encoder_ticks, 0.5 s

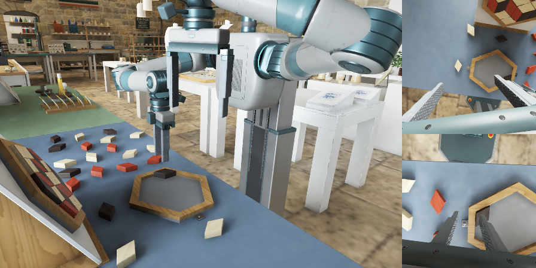R joints 77 6 -86 106 -102 96 -82, 477 85 71, 1 0 -100, 0 100 0, 53. L joints 107 64 -83 112 -74 107 -105, 507 382 315, 0 -1 -100, 40 -92 1, 128. Torso joints 731. Base. Camera 807 902 458, -49 -81 -33, -86 51 2
2925,2121,1074,3256,883,3143,1120,53,3271,2771,1103,3320,1209,3270,852,128,731,0,0,2048

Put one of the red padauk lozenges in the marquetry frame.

2881,2264,1085,3390,861,3155,1317,53,3271,2772,1103,3319,1209,3271,850,128,730,0,0,2048
